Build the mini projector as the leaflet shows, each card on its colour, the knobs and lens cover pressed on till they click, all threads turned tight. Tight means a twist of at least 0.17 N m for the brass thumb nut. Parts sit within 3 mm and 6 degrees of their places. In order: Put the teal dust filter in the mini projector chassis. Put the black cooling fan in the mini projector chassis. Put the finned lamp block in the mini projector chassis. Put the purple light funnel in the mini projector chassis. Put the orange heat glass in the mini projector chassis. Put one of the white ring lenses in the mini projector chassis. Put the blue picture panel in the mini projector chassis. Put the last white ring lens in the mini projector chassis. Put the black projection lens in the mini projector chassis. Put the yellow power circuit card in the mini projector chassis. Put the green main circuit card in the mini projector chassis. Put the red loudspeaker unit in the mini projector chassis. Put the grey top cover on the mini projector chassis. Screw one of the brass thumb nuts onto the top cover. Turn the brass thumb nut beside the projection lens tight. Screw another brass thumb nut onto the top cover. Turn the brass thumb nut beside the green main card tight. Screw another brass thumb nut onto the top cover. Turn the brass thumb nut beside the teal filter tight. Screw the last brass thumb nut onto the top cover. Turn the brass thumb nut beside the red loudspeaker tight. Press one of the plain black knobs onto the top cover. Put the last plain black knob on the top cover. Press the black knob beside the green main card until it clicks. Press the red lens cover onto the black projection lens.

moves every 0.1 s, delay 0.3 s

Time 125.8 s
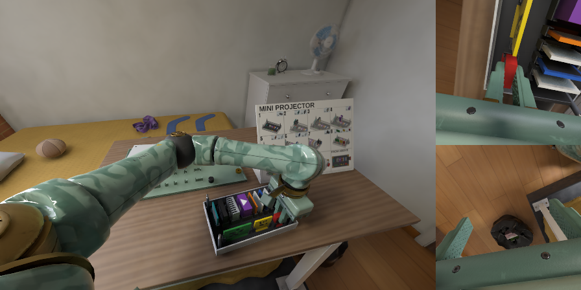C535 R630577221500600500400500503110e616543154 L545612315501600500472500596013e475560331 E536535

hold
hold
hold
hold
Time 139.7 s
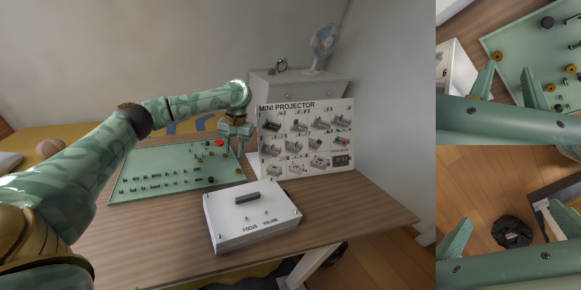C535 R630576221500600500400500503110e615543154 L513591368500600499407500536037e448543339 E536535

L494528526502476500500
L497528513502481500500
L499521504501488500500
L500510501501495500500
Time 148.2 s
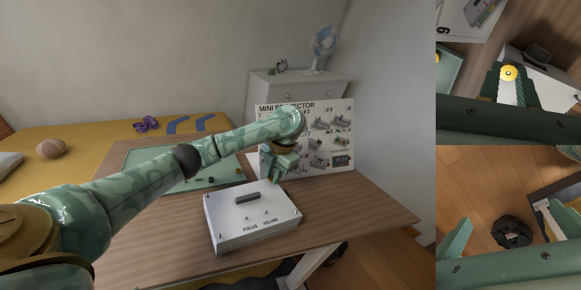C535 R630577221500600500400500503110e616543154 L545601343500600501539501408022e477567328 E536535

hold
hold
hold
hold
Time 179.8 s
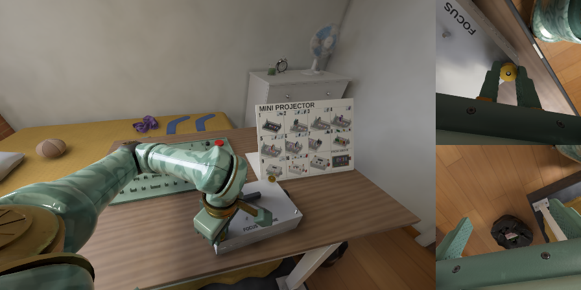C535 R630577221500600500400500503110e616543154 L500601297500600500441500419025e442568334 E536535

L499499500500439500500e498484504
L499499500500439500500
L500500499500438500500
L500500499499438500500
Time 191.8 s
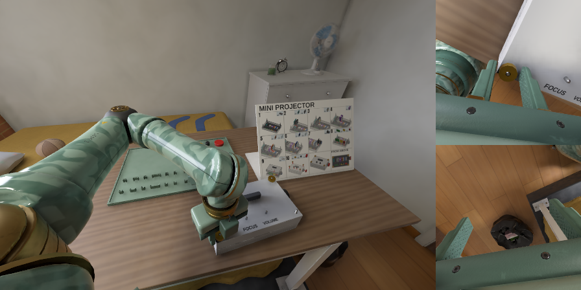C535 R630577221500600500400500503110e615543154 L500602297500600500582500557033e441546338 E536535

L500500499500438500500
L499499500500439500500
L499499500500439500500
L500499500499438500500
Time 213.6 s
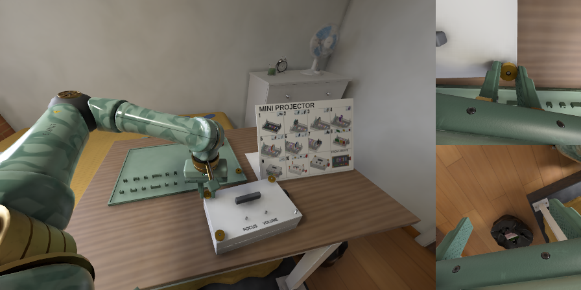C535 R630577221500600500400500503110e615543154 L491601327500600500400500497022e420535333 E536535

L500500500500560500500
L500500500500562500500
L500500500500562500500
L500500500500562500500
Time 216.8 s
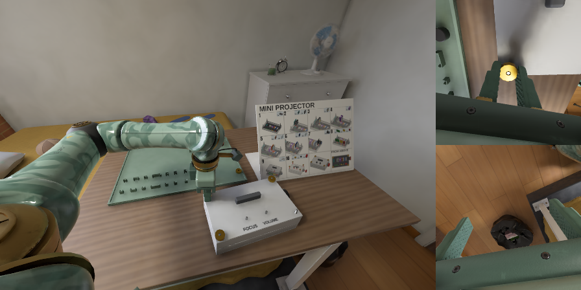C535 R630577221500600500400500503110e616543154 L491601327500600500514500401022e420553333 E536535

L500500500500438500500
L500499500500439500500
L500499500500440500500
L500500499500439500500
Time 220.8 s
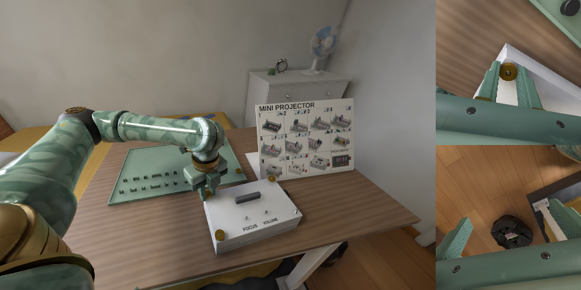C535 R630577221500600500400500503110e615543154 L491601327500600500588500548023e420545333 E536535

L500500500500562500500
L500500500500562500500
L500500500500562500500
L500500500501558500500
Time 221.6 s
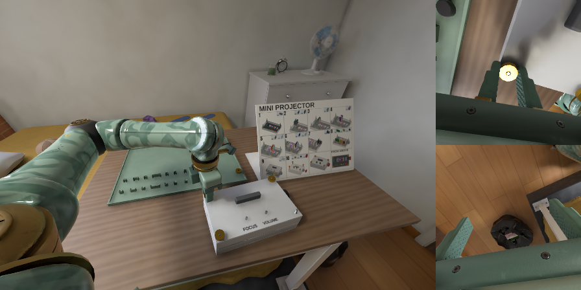C535 R630577221500600500400500503110e615543154 L491601327500600500529500404023e419552332 E536535

hold
L500500500500475500510
L500500500500450500500
L500500499500439500500
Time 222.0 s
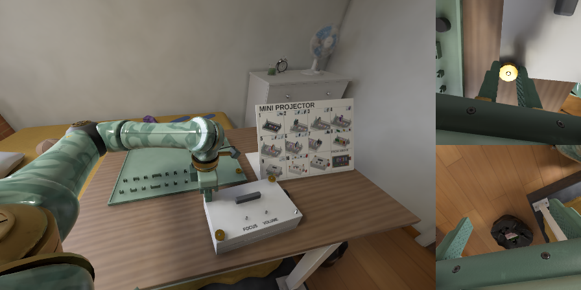C535 R630577221500600500400500503110e616543154 L491602327500600500517500401023e420553333 E536535

L500499499500438500500
L500499499500438500500
L500499500500438500500
L499499500500438500500
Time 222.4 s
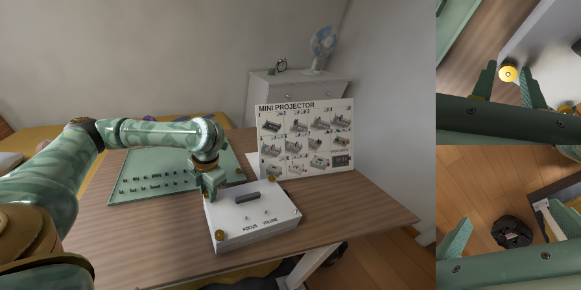C535 R630577221500600500400500503110e615543154 L491602327500600500575500434033e419550333 E536535

L499499500500438500500
L500500500500439500500
L500500500500439500500
L500500500500438500500
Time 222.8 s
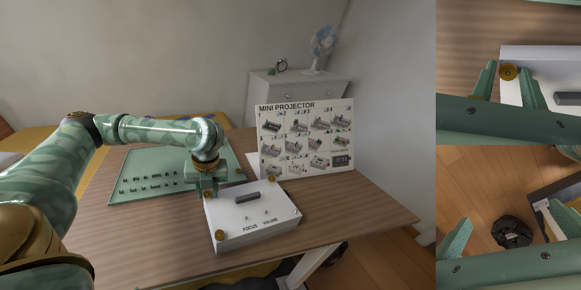C535 R630577221500600500400500503110e615543154 L491601327500600500598500518033e419547333 E536535

L499499499500438500500
L499499499500439500500e501489500
L500499500500438500500
L500499500500439500500
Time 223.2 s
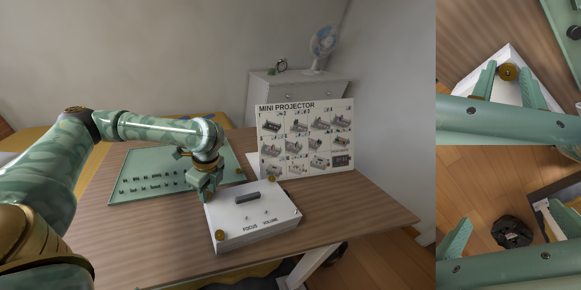C535 R630577221500600500400500503110e615543154 L491602327500600500548500588033e419544333 E536535

L500500500500438500500
L500500500500438500500
L500499500500438500500
L499499499500439499500
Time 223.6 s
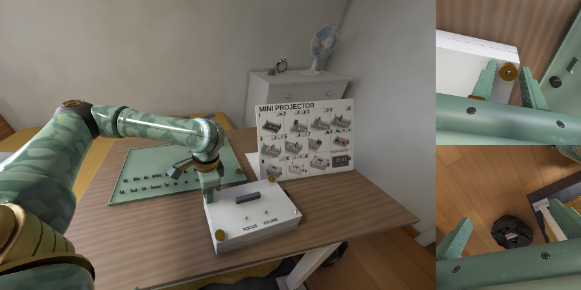C535 R630577221500600500400500503110e615543154 L491602327500600501462499593033e420540334 E536535

L500500499500439499500
L500500500500438500500
L500499500500442500493
L499499499500463500500
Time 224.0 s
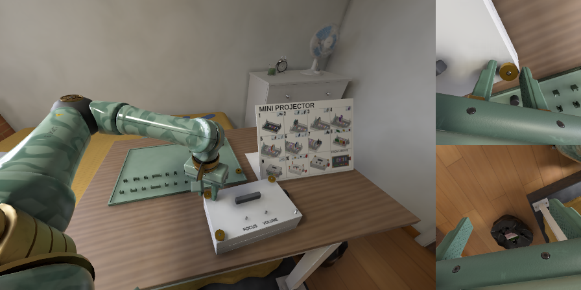C535 R630577221500600500400500503110e615543154 L491602327500600501404500529033e420537334 E536535

L499500499500486500493
hold
L500500500500504500500
L500500500500525500500
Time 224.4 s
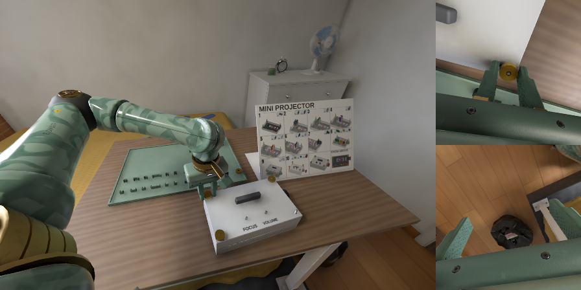C535 R630577221500600500400500503110e615543154 L491602327500600500407500463024e421535334 E536535

L500500500500548500493
L500500500500559500504
L500500500500561500500
L500500500500561500500
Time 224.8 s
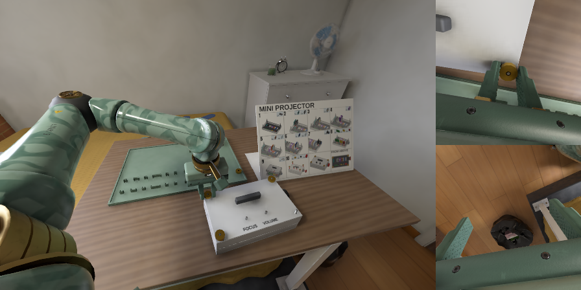C535 R630577221500600500400500503110e615543154 L491602327500600501401500486024e421535334 E536535

L500500500500562500500e500504500
L500500500500562500500
L500500500500562500500
L500500500500562501500
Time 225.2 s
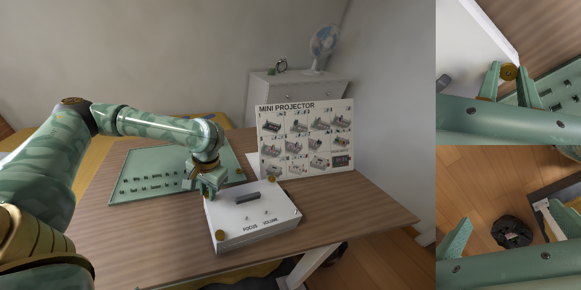C535 R630577221500600500400500503110e615543154 L491602327500600501426500567024e420539334 E536535

L500500500500562501500
L500500500500562500500
L500500500500561500500
L500500500500562500500
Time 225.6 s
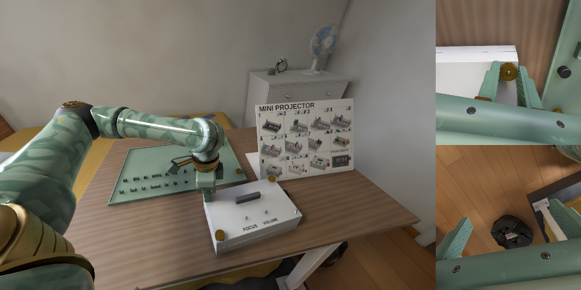C535 R630577221500600500400500503110e615543154 L491602327500600500507500600024e420541333 E536535

L500500500500562500500
L500500500500562500500
L500500500500562500500
L500500500500562500500
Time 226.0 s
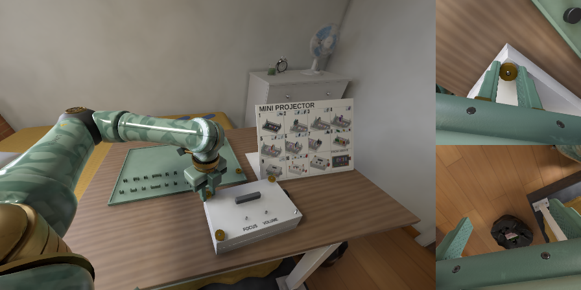C535 R630577221500600500400500503110e615543154 L491602327500600500582500557024e420544333 E536535

L500500500500562500500
L500500500500562500500
L500500500500561500500
L500500500500561500500
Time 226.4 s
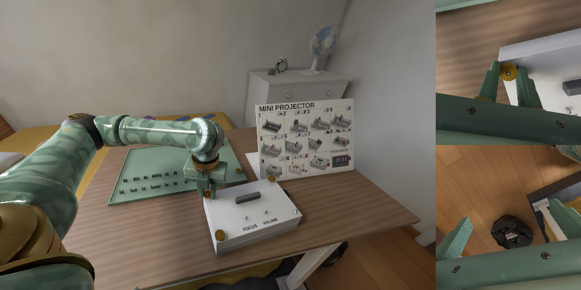C535 R630577221500600500400500503110e615543154 L491602327500600500596500471024e419548333 E536535

L500500500500562500500
L500500500500562500500
L500500500500558500500e501505500
L500500500500537500500
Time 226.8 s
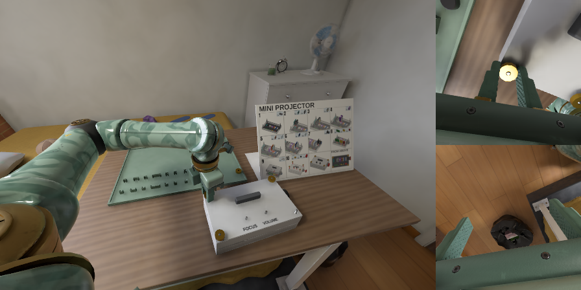C535 R630577221500600500400500503110e615543154 L491602327500600500538500408024e419552333 E536535

L500500500500515500500
hold
hold
L500500500500514500504
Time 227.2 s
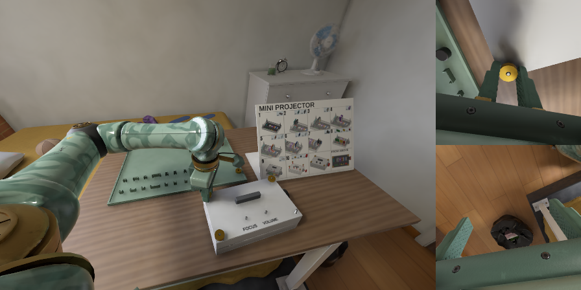C535 R630577221500600500400500503110e615543154 L491601327500600500473500404023e420554332 E536535

L500500500500527500500
L500500500500521500500
L499500500500509500500
hold
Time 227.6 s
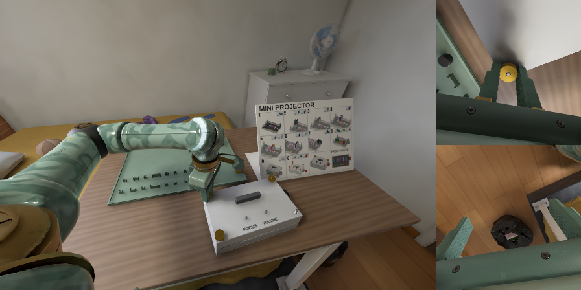C535 R630577221500600500400500503110e615543154 L491602327500600500460500408023e420554332 E536535

hold
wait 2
L500500500501501500512
hold
hold
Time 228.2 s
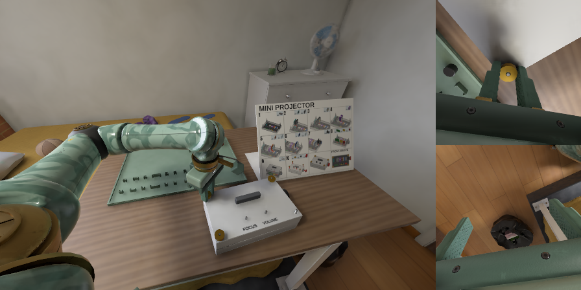C535 R630577221500600500400500503110e615543154 L491602327500600500448500414022e420555332 E536535

hold
L500493500
L500482501
L503476505500488500500
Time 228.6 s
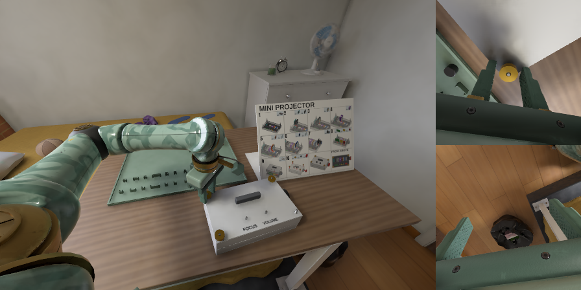C535 R630577221500600500400500503110e615543154 L491602327500600501448500415034e420555332 E536535

L508478511499467500500
L513484518500452500500
L516491521500447500500
L516495522500447500503
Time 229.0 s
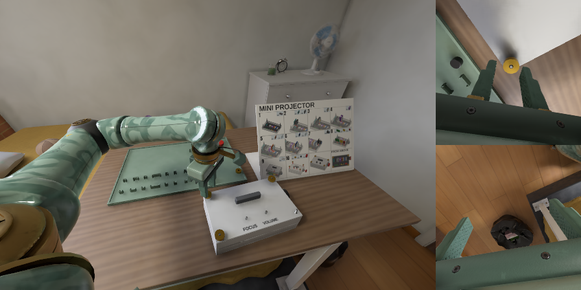C535 R630577221500600500400500503110e615543154 L493595328500600501459501409034e421552333 E536535

L516497523500447499500
L516499523501446500500
L517500523501446500500
L517499523501447500500
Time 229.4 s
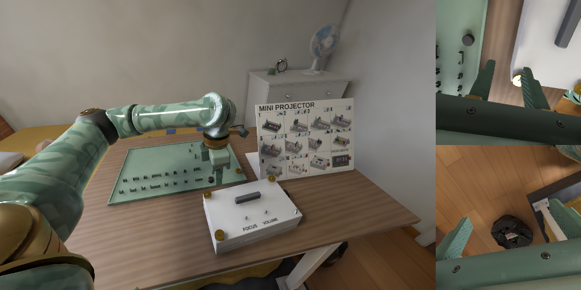C535 R630577221500600500400500503110e615543154 L499591337500600500533500405037e427546336 E536535

L516499523501446499500
L516499523500446499500
L516500523500447500500
L516500523500447500500
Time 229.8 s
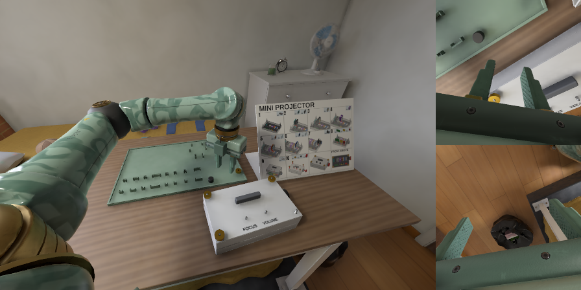C535 R630577221500600500400500503110e615543154 L506591347499600500590500456037e434542337 E536535

L516500523501446500500
L516503522501446500500
L515507521501447500500
L513513518501447500500
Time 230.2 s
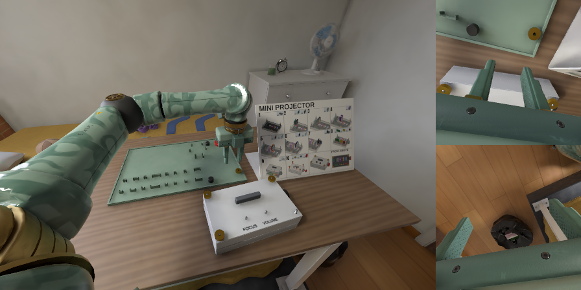C535 R630577221500600500400500503110e615543154 L513591357500600499595500532037e442538338 E536535

L510519515500447500500e517499499
L507523510500448499500e512499499
L504523505501452499500e508503500
L501517501501465500500e504504500
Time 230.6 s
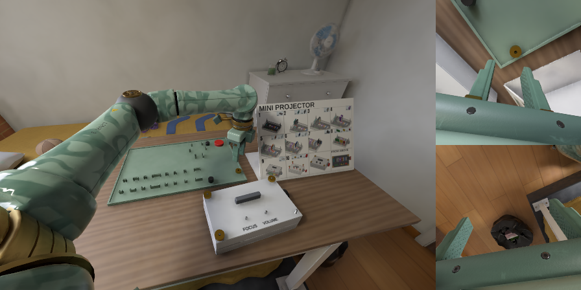C535 R630577221500600500400500503110e615543154 L519595365499600500545500589037e451536338 E536535

L500509500500483500500
hold
hold
hold
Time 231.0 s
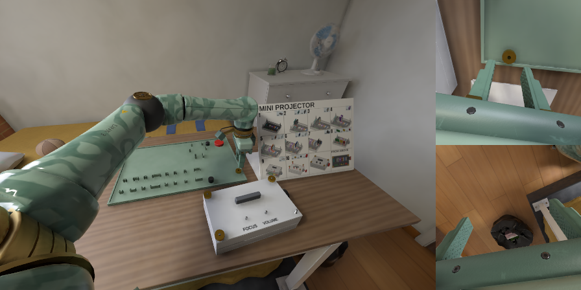C535 R630577221500600500400500503110e615543154 L521604367500600500487500599037e456537338 E536535

L499508500
L499517500
L499522500
L500522500
L500519499
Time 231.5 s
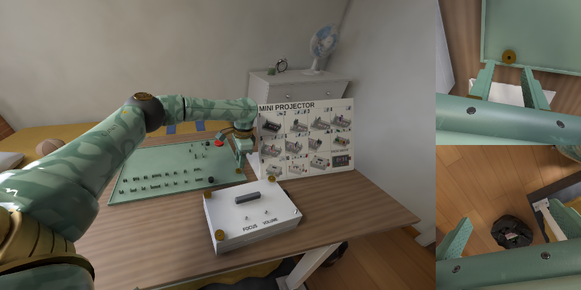C535 R630577221500600500400500503110e615543154 L521605368500600500486500599037e456538338 E536535

L500514499
L500508500
hold
hold
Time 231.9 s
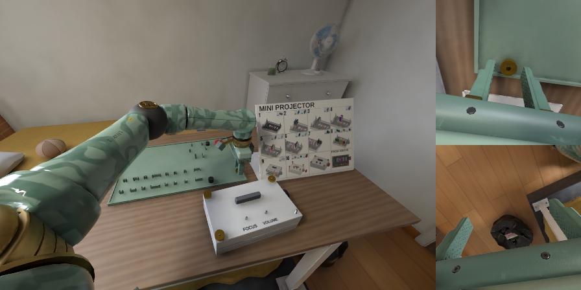C535 R630577221500600500400500503110e615543154 L521615368500600500486500599037e457543338 E536535

L499499499500500500463
hold
hold
hold
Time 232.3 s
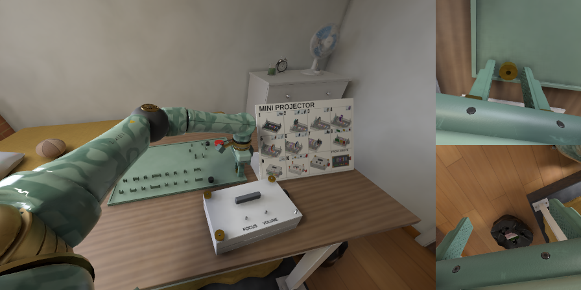C535 R630577221500600500400500503110e615543154 L521617368500600500486500599037e457545338 E536535

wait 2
L500486499500499500500
L501472497500496500500
L507458489500483500500
L513453478500469500500e504464498
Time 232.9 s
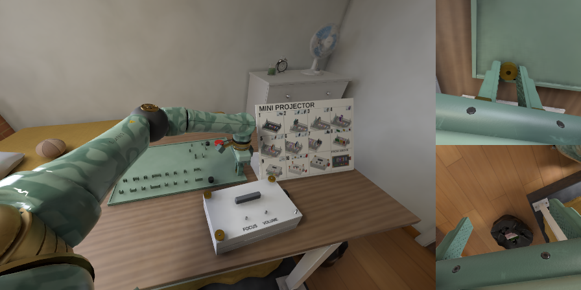C535 R630577221500600500400500503110e615543154 L521616367500600500486500599024e457544338 E536535

L522457464500460500500
L529466452500456500500
L533477444499455501500
L534485442499455500500
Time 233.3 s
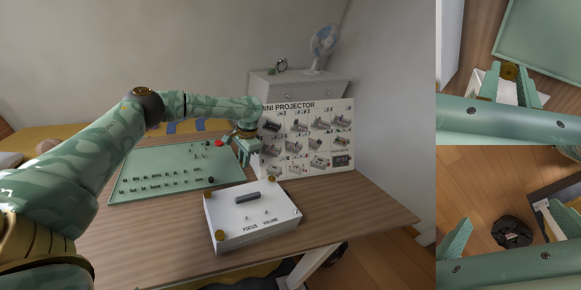C535 R630576221500600500400500503110e615543154 L524599361501600501457500590024e456534338 E536535

L535492441499455500500
L535496442499456500500
L532498447500460500500
L527499454500465499500
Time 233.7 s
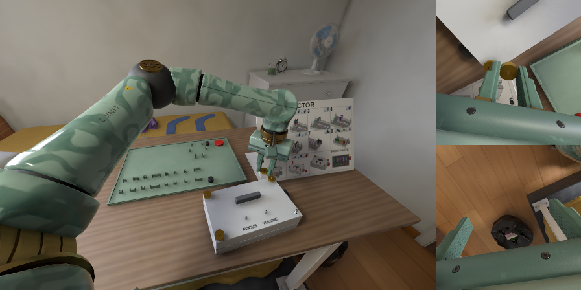C535 R630576221500600500400500503110e615543154 L538590338500600501411499546024e466520333 E536535

L521499465500473499500
L515499475499480499500e518497489
L508500486499489499500e509502496
L502500495e502502500
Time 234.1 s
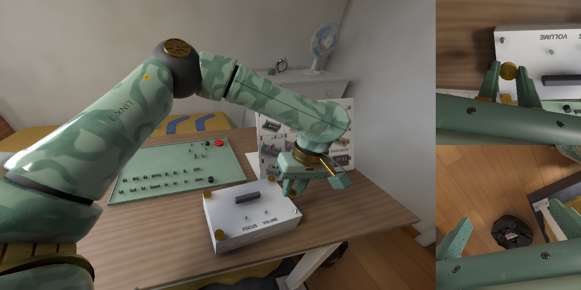C535 R630576221500600500400500503110e615543154 L551590318499600500400500493024e481512324 E536535

L500500499500500500500e501501500
hold
L499499500
L499501500
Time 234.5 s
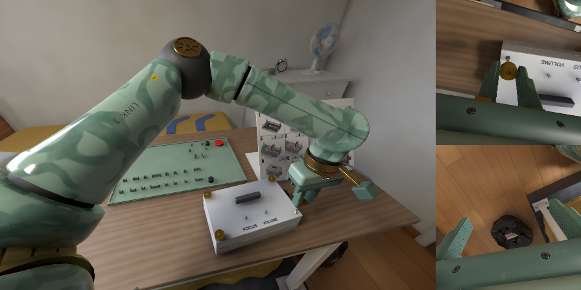C535 R630577221500600500400500503110e615543154 L554590312500600500402500479024e486511321 E536535

L500508500
L500515500
L500516500
L500514500500499499500
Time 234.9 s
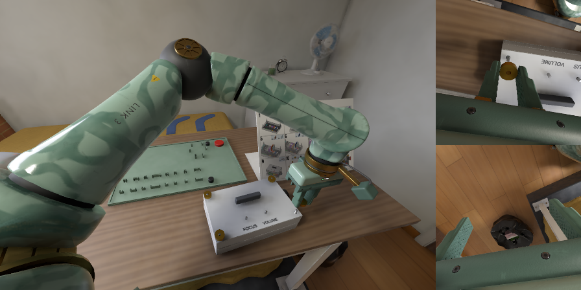C535 R630577221500600500400500503110e615543154 L554591313500600500402500479024e486512322 E536535

L499509500501492499500
L499505501501485500500
L499503501500482500500
L499503501500481500500
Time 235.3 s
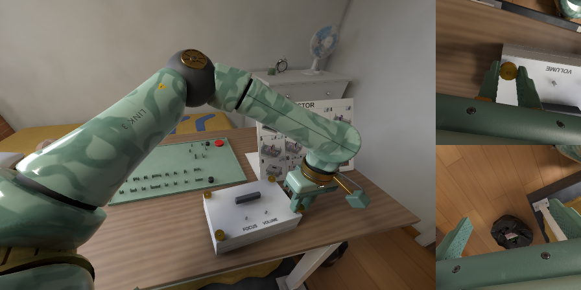C535 R630577221500600500400500503110e615543154 L554597313500600500403500477024e488515322 E536535

L499504500500481500500
L500503499500482500500
L500501499500489500500
L500500499500496500500
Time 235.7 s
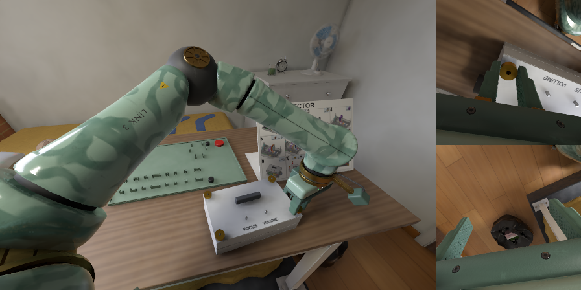C535 R630577221500600500400500503110e615543154 L554599313500600500412500453024e489514321 E536535

hold
hold
L500503500
L500506499500504500500
